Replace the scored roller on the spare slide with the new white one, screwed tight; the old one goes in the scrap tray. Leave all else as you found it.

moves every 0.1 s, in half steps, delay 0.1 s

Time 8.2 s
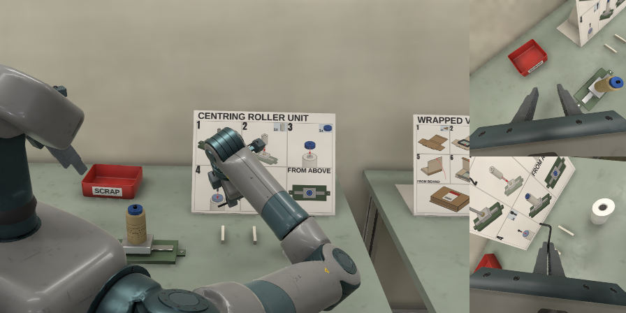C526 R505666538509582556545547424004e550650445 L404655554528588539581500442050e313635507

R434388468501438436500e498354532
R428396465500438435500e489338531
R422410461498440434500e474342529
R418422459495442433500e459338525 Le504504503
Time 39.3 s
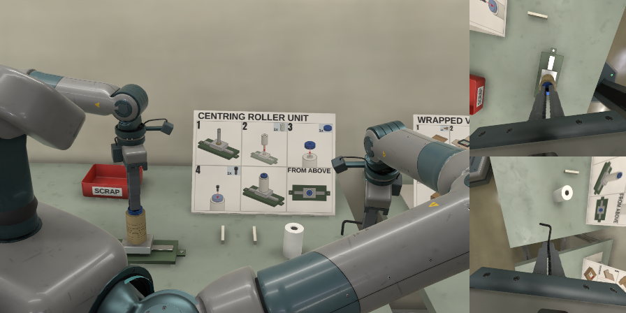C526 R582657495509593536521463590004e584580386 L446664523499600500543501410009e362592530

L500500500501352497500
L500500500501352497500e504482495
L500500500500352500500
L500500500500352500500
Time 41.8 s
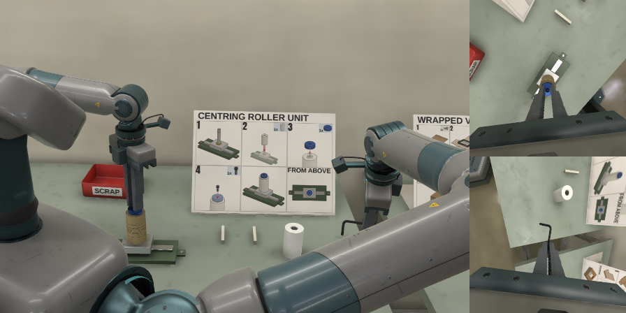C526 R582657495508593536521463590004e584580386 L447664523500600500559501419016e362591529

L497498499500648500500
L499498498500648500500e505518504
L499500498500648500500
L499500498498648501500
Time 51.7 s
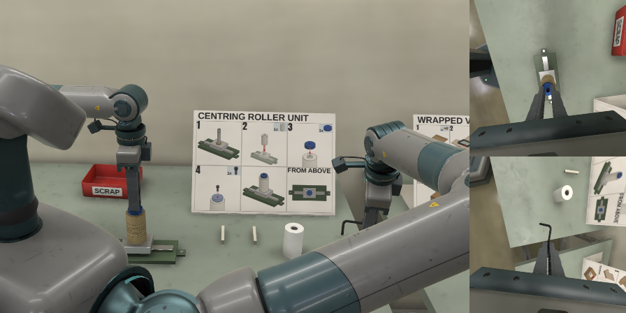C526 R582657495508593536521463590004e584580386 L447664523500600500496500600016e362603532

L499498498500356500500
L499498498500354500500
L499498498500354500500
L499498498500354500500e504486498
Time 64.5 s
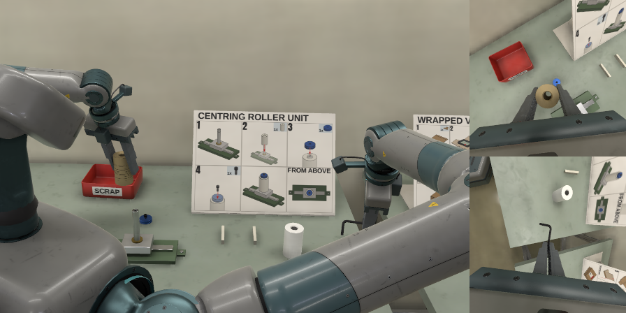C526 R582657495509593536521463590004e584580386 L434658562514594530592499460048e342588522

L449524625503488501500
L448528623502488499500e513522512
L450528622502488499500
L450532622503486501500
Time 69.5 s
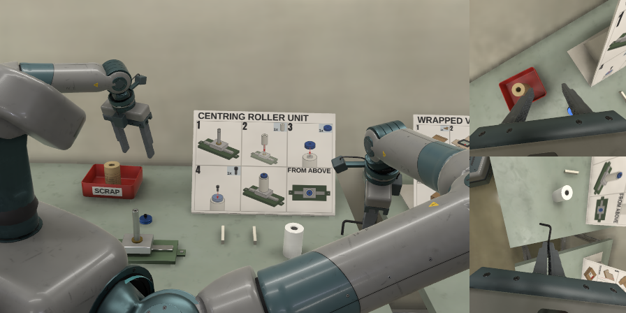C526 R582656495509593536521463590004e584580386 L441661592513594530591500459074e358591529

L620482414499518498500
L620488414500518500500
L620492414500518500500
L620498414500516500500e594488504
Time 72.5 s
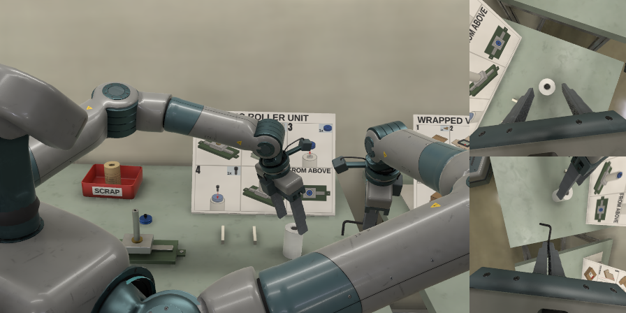C526 R582657495508593537521463590004e584580386 L544675524530594518552500414074e440598516

hold
L497498499
hold
L499500498
L499510498
L501524502
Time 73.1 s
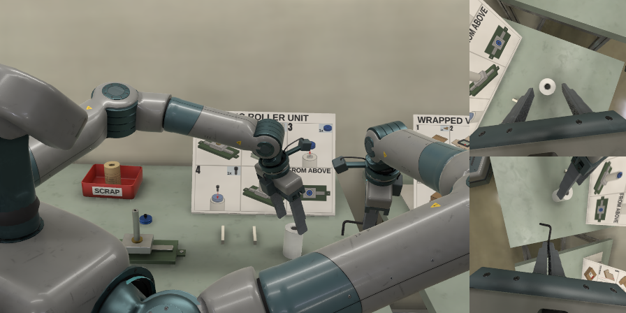C526 R582657495508593537521463590004e584580386 L544675524530594518552500414074e439598516

L507544505
L513560509
L516562510
L514558511
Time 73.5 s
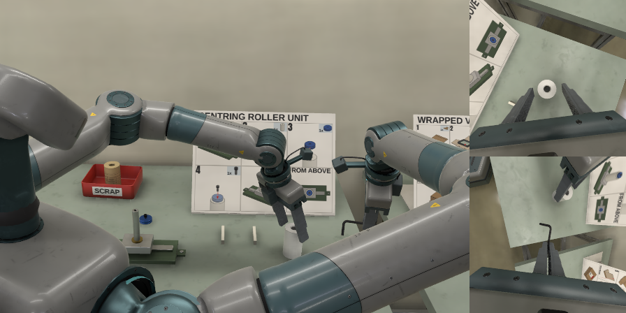C526 R582657495508593537521463590004e584580386 L546683525530594518552500414074e441602515

L511544508
L507534505
hold
L501508502
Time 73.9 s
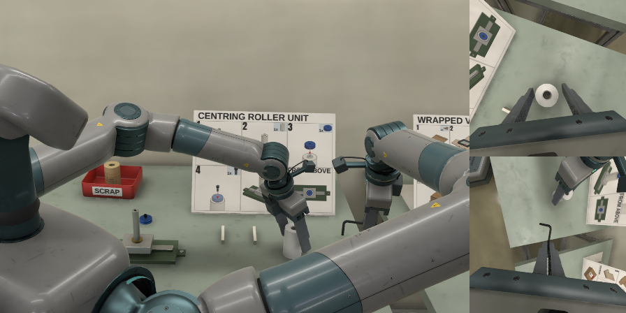C526 R582657495508593537521463590004e584580386 L548691527530594518552500414074e444608514

hold
hold
hold
L497496499499500498460
L497496499499500498460
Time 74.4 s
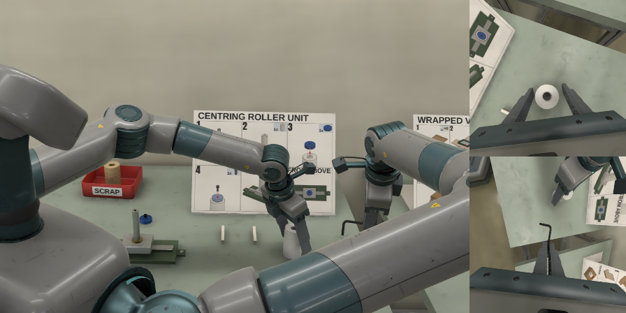C526 R582657495508593537521463590004e584580386 L549691527530594518552500414074e445610514

L497496499500500500460
L496498497500500500460
L496496497500500500490
L495484498500500500490
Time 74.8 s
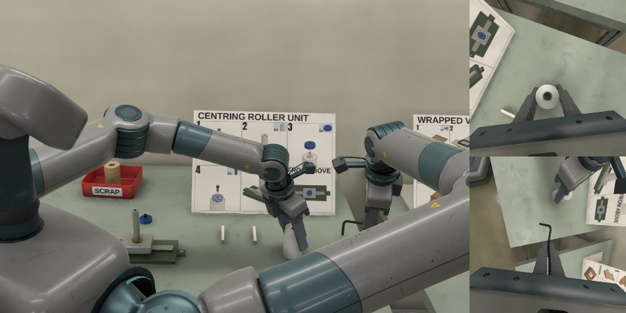C526 R582657495508593537521463590004e584580386 L549691527530594518552500414048e445610514

L488472499500498500490
L469460500500492500500
L441458499500486500500
L407452498500482500500
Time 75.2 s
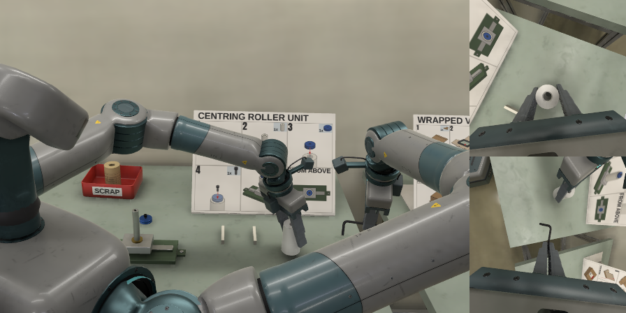C526 R582657495508593537521463590004e584580386 L546687527530594519554500416048e443607515

L385448498498482501500e411440541
L370446497498484501500
L363448496498486501500
L361450497499488503500
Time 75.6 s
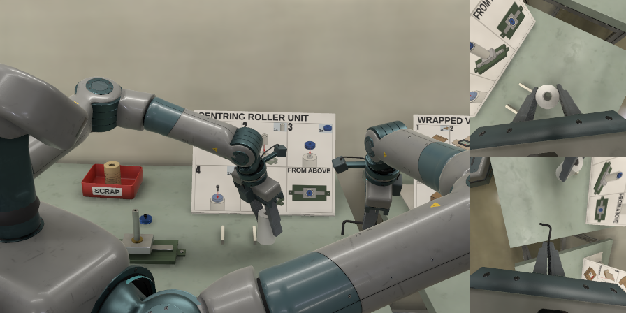C526 R582657495508593537521463590004e584580386 L528679527528593522562499421048e429597522

L361450497499488503500
L361450497499488503500
L360452495498488501500e384456514
L360452495498488501500
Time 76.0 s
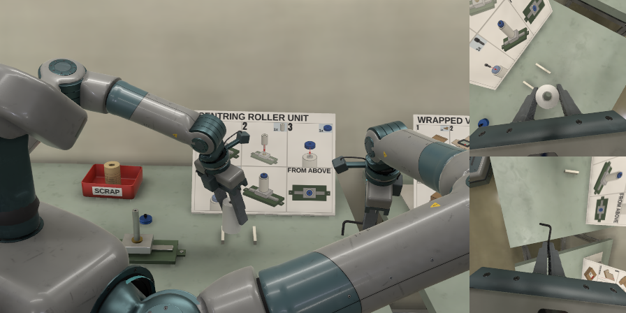C526 R582657495508593537521463590004e584580386 L506671527527593524567500426048e409589527

L360452495498488501500
L361452497499488503500
L361454497499488503500
L361456497499486503500e373476488
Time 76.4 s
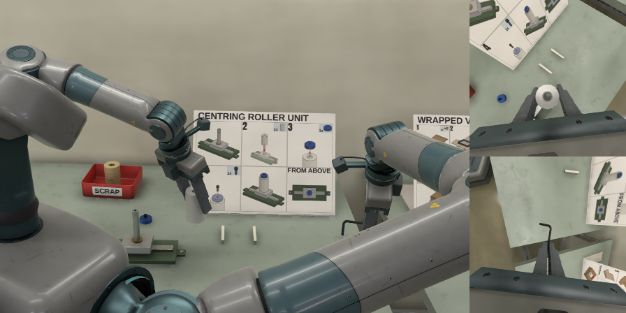C526 R582657495508593537521462590004e584580386 L483664526525593525572500430048e388582528

L360456495498486501500e370484483
L363458496498484501500e374486477
L372462496500482500500e382494475
L395474497501482502500e410498478
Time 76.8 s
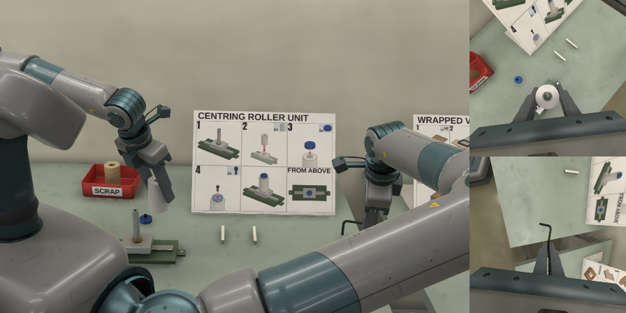C526 R582657495508593537521463590004e584580386 L460657526523594527577499437048e366579526

L423482499501482502500e438502484
L455492500e469500491
L479496499
hold
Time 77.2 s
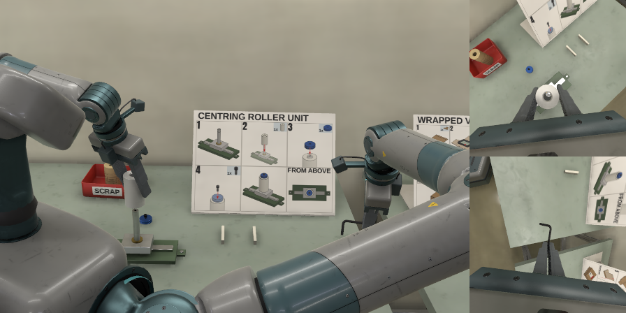C526 R582656495509593536521463590004e584580386 L448654526520593529583500444048e352579523

hold
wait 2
L499508498
L501522497
L500530496
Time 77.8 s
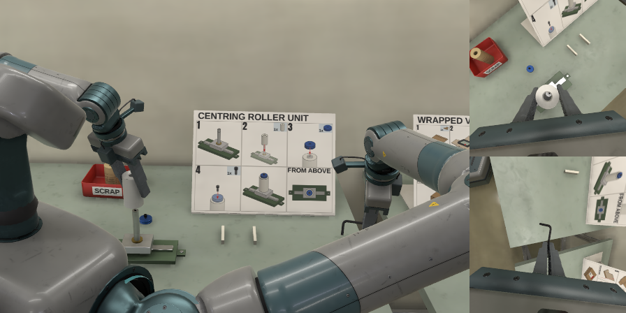C526 R582657495508593536521463590004e584580386 L448655526520594529583500444048e352578523

L500530496
L499534498
L499542498
L499564498e514534515
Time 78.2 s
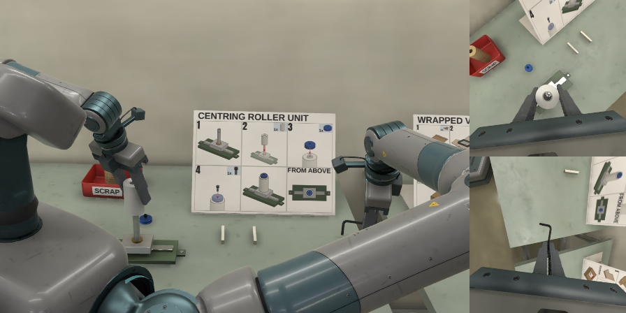C526 R582657495508593536521463590004e584580386 L448660526520594529583500444048e353581524

L498578496e515540517
L498582496e518546518
L498572496e517542516
L499554498e511532512
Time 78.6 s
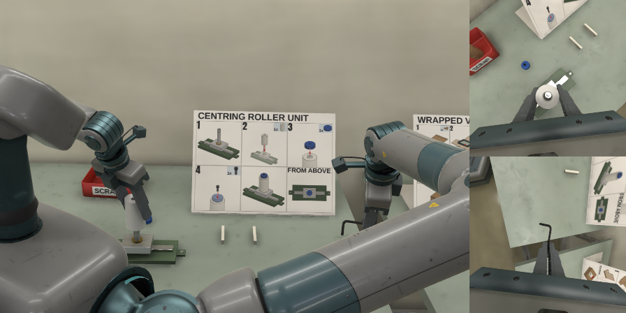C526 R582657495508593536521463590004e584580386 L448672526520594529583500444048e355587527

L499536498
L497518499
hold
hold
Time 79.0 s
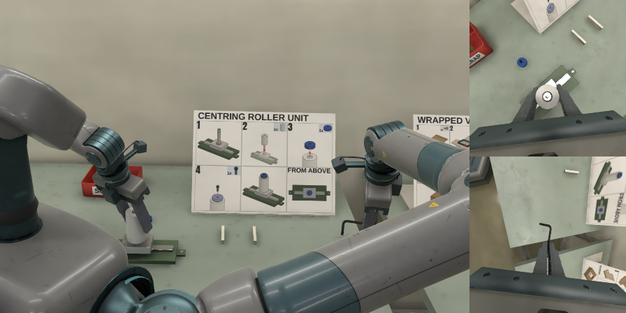C526 R582657495509593536521463590004e584580386 L448680526520594529583500444048e357592528

hold
L499500498500498500518
hold
hold
L499498498
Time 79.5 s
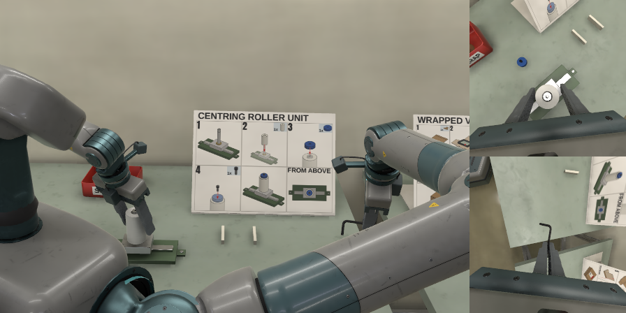C526 R582657495508593537521463590004e584580386 L448680526520594529583500445066e357592528

L495488496
L493470490
L486442485
L479412481498498501500e474452480
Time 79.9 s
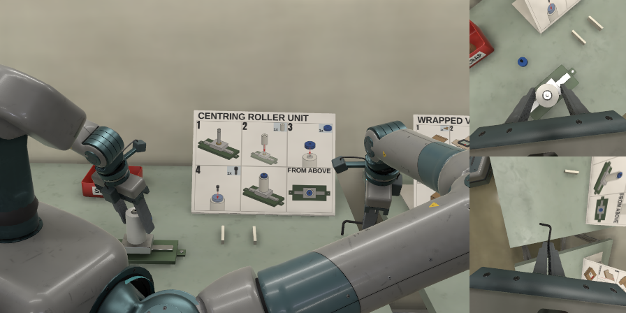C526 R582657495508593536521463590004e584580386 L448678525520594529583500445066e356591528

L474398489498494501500e464442473
L474398506498492501500
L475424535496492502500
L483462567496492502500
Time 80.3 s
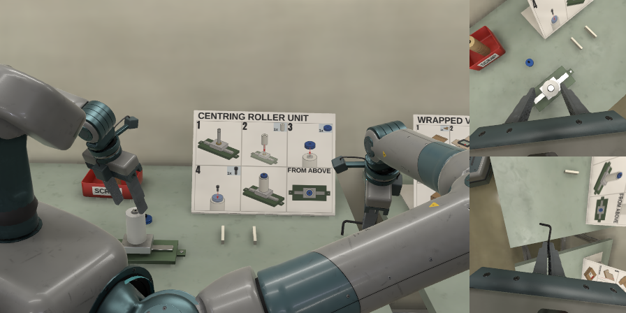C526 R582656495508593537521462590004e584580386 L444662524519594529585500447066e351583524

L489506593496490502500
L496544607498490501500e505534513
L502574609498490501500
L505592603499492503500
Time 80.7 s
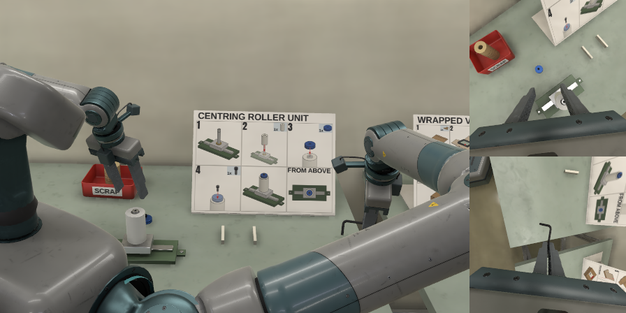C526 R582657495509593536521463590004e584580387 L443663540516595528588499452066e348585524

L508604590501492502500
L511608575501494502500e538556526
L509600558500494500500e536552522
L508580538e529542517
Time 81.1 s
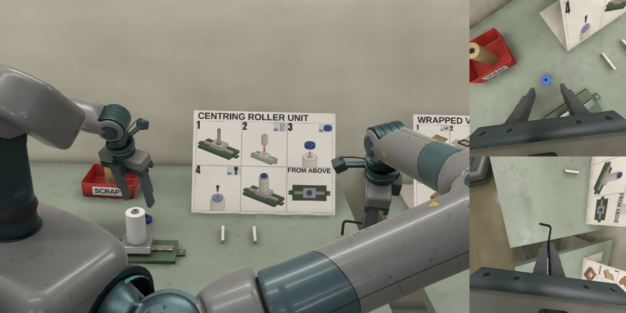C526 R582657495509593536521463590004e584580386 L444680555513595527590500456066e352593528

L506552524e522528511
L503528510
hold
hold
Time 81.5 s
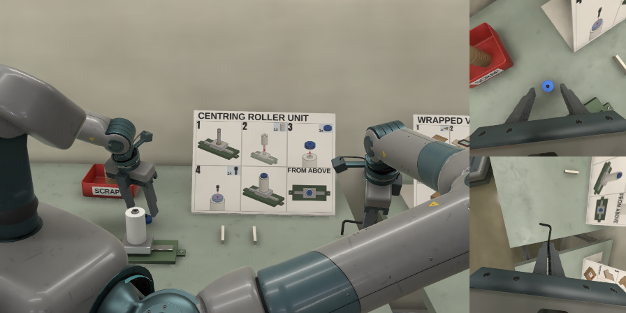C526 R582656495509593536521463590004e584580386 L445689559513595527590500457066e356598530

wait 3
L501498497
hold
hold
L502508499
L504518503
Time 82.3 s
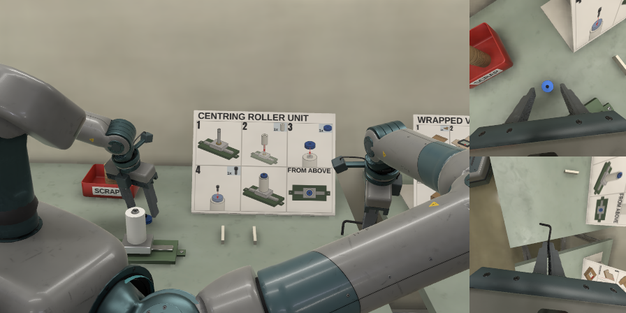C526 R582657495509593536521463590004e584580386 L446689559514595527590500457066e356599530

L504528507
L505532511503500501500
L505532509
L504526507
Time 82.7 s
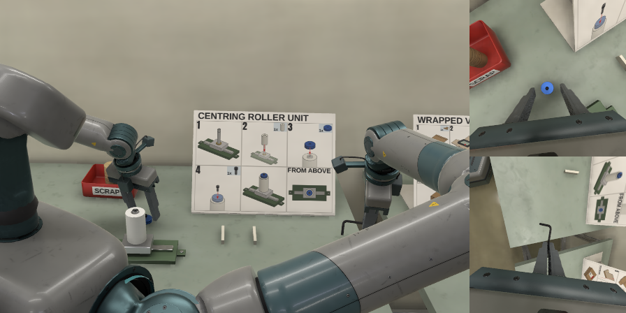C526 R582657495509593536521463590004e584580386 L446693560513595528590500457066e358601530

L502516504
hold
hold
hold
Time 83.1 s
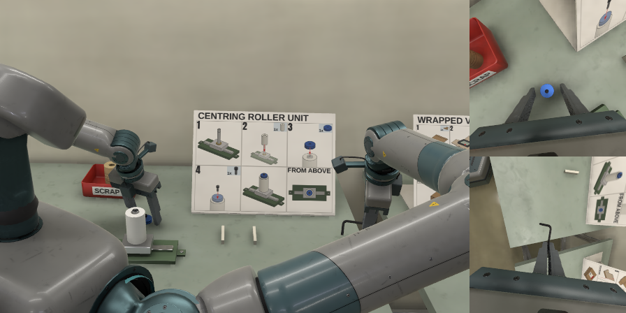C526 R582657495508593536521463590004e584580386 L447697561513595528590501457066e359603531

hold
L497498499500500500460
L497498499500500500460
L497498499500500500460
L499498498500500500464
